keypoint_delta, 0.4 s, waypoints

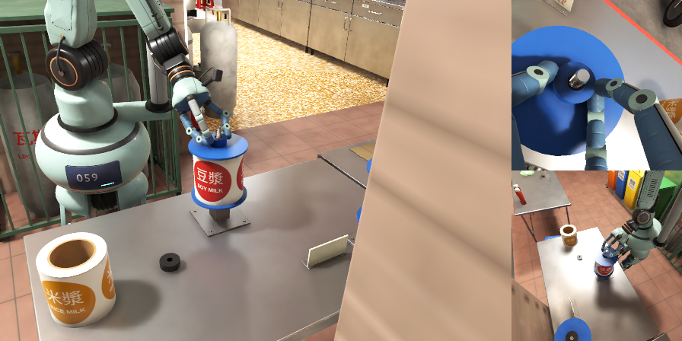R -91 424 857, 43 66 -61, -81 -1 -58, 24, tips 0 -50 146, 7 1 147, -4 1 147. Camera 659, 2 51 86, 100 -4 0

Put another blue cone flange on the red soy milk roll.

R499498502504501503496501498t500509499i485494491m515493490
